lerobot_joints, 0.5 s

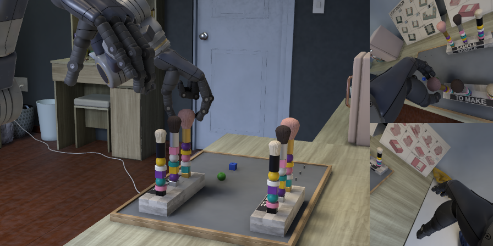R joints 0 28 12 119 2 -111 -12, 460 -244 1098, 0 0 -100, 100 0 0, 96, tips 15 -12 123, 21 106 124, 4 106 125, -13 107 122, -28 104 102. L joints 44 25 -86 114 -11 -105 71, 417 136 976, 0 0 -100, -86 -51 0, 41, tips 15 -19 125, 24 -75 126, 7 -74 125, -10 -40 66, -22 -39 59. Torso joints 698. Base. Camera 822 -856 1198, -37 90 -22, 92 38 1
{"right_j1.pos": -0.2, "right_j2.pos": 28.2, "right_j3.pos": 12.5, "right_j4.pos": 119.3, "right_j5.pos": 1.8, "right_j6.pos": -110.6, "right_j7.pos": -11.6, "right_grip.pos": 100, "right_thumb_x.pos": 14.9, "right_thumb_y.pos": -12.0, "right_thumb_z.pos": 123.1, "right_index_x.pos": 21.1, "right_index_y.pos": 105.6, "right_index_z.pos": 124.2, "right_middle_x.pos": 3.9, "right_middle_y.pos": 106.3, "right_middle_z.pos": 125.3, "right_ring_x.pos": -12.5, "right_ring_y.pos": 106.7, "right_ring_z.pos": 121.6, "right_little_x.pos": -28.2, "right_little_y.pos": 104.4, "right_little_z.pos": 102.2, "left_j1.pos": 44.0, "left_j2.pos": 25.0, "left_j3.pos": -86.1, "left_j4.pos": 114.5, "left_j5.pos": -11.2, "left_j6.pos": -105.0, "left_j7.pos": 70.6, "left_grip.pos": 42, "left_thumb_x.pos": 14.5, "left_thumb_y.pos": -18.8, "left_thumb_z.pos": 124.6, "left_index_x.pos": 24.0, "left_index_y.pos": -74.5, "left_index_z.pos": 125.5, "left_middle_x.pos": 6.6, "left_middle_y.pos": -74.3, "left_middle_z.pos": 125.1, "left_ring_x.pos": -9.8, "left_ring_y.pos": -39.9, "left_ring_z.pos": 65.6, "left_little_x.pos": -21.7, "left_little_y.pos": -39.2, "left_little_z.pos": 59.3, "t1.pos": 698.3, "forward.pos": 0.0, "left.pos": 0.0, "turn_left.pos": 0.0}

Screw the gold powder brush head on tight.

{"right_j1.pos": -0.2, "right_j2.pos": 28.2, "right_j3.pos": 12.4, "right_j4.pos": 119.2, "right_j5.pos": 1.8, "right_j6.pos": -110.6, "right_j7.pos": -11.6, "right_grip.pos": 100, "right_thumb_x.pos": 14.9, "right_thumb_y.pos": -12.0, "right_thumb_z.pos": 123.1, "right_index_x.pos": 21.1, "right_index_y.pos": 105.6, "right_index_z.pos": 124.3, "right_middle_x.pos": 3.9, "right_middle_y.pos": 106.3, "right_middle_z.pos": 125.3, "right_ring_x.pos": -12.6, "right_ring_y.pos": 106.7, "right_ring_z.pos": 121.6, "right_little_x.pos": -28.2, "right_little_y.pos": 104.3, "right_little_z.pos": 102.2, "left_j1.pos": 44.0, "left_j2.pos": 25.1, "left_j3.pos": -86.1, "left_j4.pos": 114.4, "left_j5.pos": -11.1, "left_j6.pos": -105.0, "left_j7.pos": 70.5, "left_grip.pos": 14, "left_thumb_x.pos": 15.6, "left_thumb_y.pos": -23.8, "left_thumb_z.pos": 124.6, "left_index_x.pos": 24.1, "left_index_y.pos": -63.2, "left_index_z.pos": 125.6, "left_middle_x.pos": 6.6, "left_middle_y.pos": -64.6, "left_middle_z.pos": 125.1, "left_ring_x.pos": -9.9, "left_ring_y.pos": -39.8, "left_ring_z.pos": 65.6, "left_little_x.pos": -21.2, "left_little_y.pos": -39.2, "left_little_z.pos": 58.9, "t1.pos": 698.3, "forward.pos": -0.1, "left.pos": 0.0, "turn_left.pos": 0.0}
